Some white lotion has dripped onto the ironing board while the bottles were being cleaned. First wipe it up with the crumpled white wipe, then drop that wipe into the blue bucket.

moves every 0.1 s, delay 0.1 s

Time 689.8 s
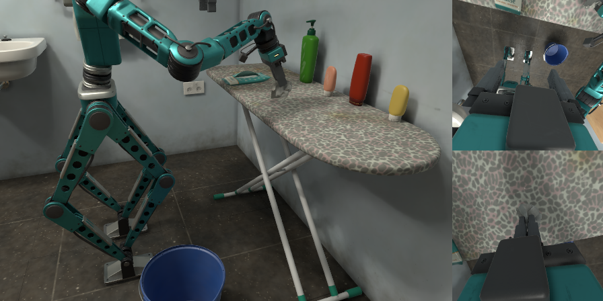C527 R547573520541591511526500403008e473543466 L483518555500600500532500405094e444476616

hold
hold
hold
hold
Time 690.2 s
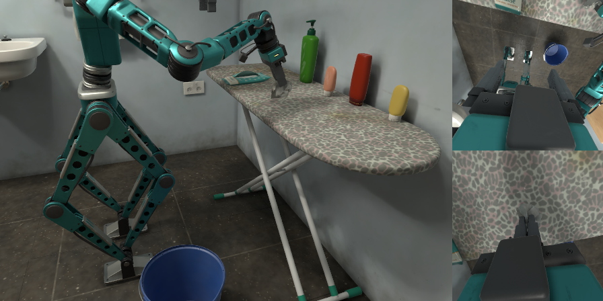C527 R547573520541591511526500403008e473543466 L483518555500600500532500405094e444476616

hold
hold
hold
hold
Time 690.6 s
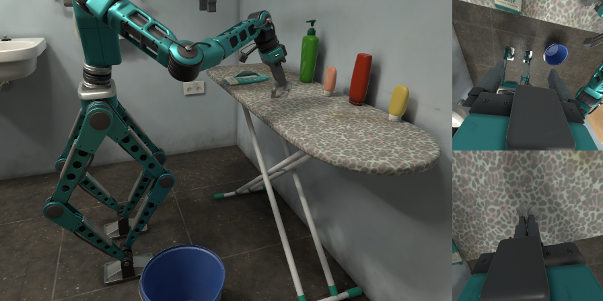C527 R547573520541591511526500403008e473543466 L483518555500600500532500405094e444476616

hold
hold
hold
hold
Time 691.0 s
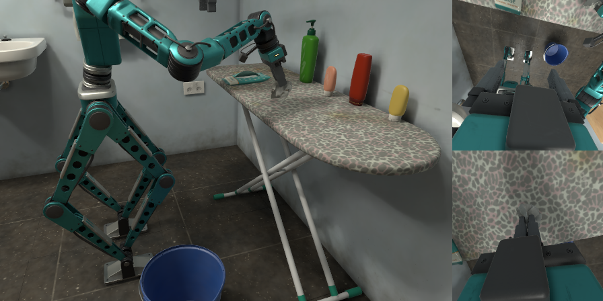C527 R547573520541591511526500403008e473543466 L483518555500600500532500405094e444476616

hold
hold
R489500490
R478500479e487500472
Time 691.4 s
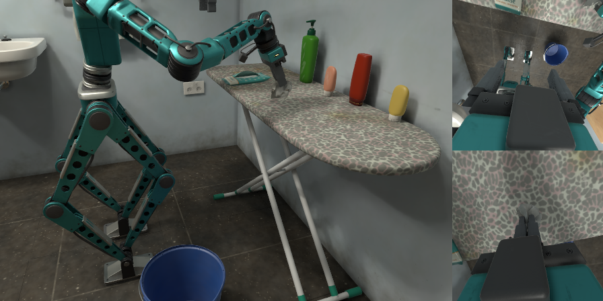C527 R545573519541591511526500403008e471543464 L483518555500600500532500405094e444476616

R469500469
R463501464500500501500
R460502462
R460503461
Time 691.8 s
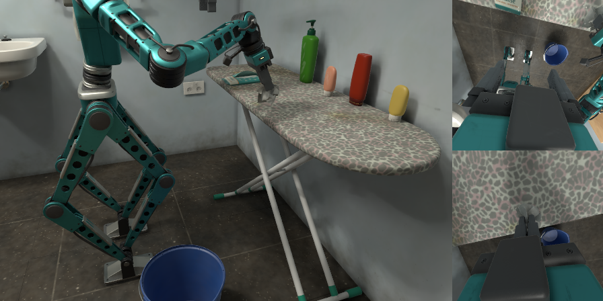C527 R530573504540591511526500403008e460542445 L483518555500600500532500405094e444476616

R460506461499500502500
R460511462
R462516463
R464519464e472433465
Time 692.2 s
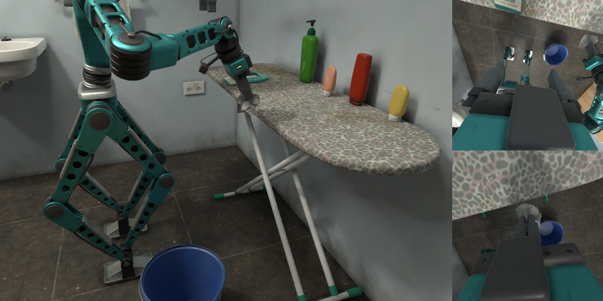C527 R511579485539591510525500403008e444527425 L483518555500600500532500405094e444476616

R466524467
R466530470500500502500e502417495
R468535472e506450504
R471538473500500501500
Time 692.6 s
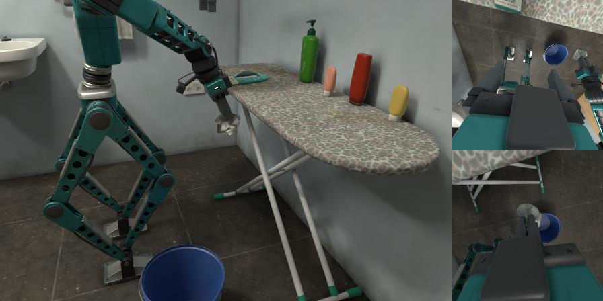C527 R497593472538592510525500403008e442496421 L483518555500600500532500405094e444475616

R473544475
R477546478499500501500
R480548481499500502500
R481550483
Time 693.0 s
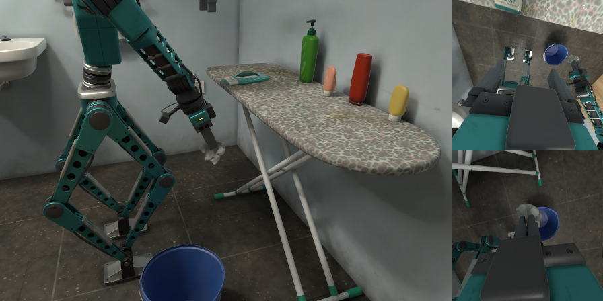C527 R487613463536593510526500403008e440504420 L483518555500600500532500405094e444475616

R482551484
R483550485
R483550485500500501500
R483550484
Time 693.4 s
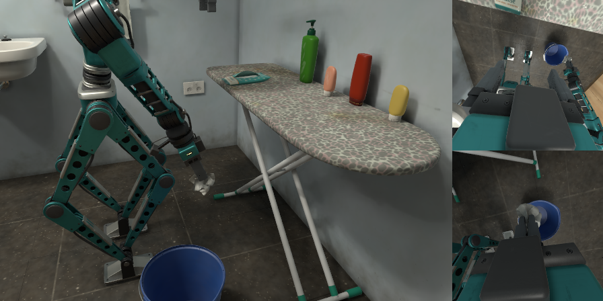C527 R479636456535593510526500403008e434521420 L483518555500600500532500405094e444475616

R482551484499500501500
R482550484
R483550485
R483550484
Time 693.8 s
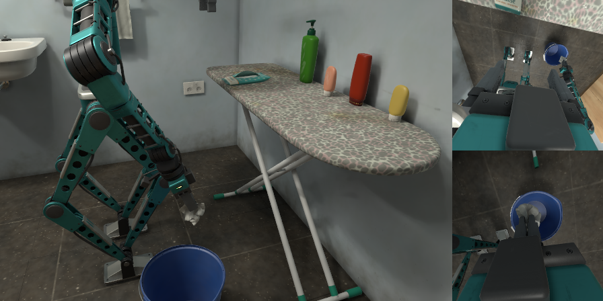C527 R471659449534593509526500403008e427539425 L483518555500600500532500405094e444475616

R484550484499500501500
R484548484
R487540487
R489530490500501501500
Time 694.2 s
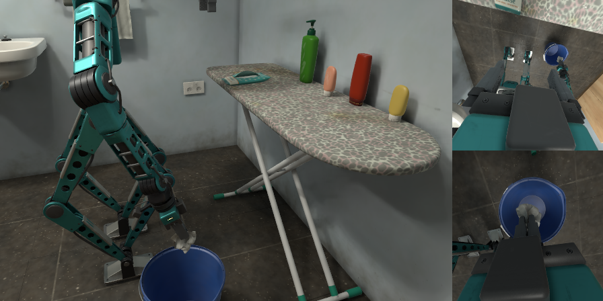C527 R466676444534594509526500403008e423555436 L483518555500600500532500405094e444475616

R494516493
hold
R500500499499500500500
hold
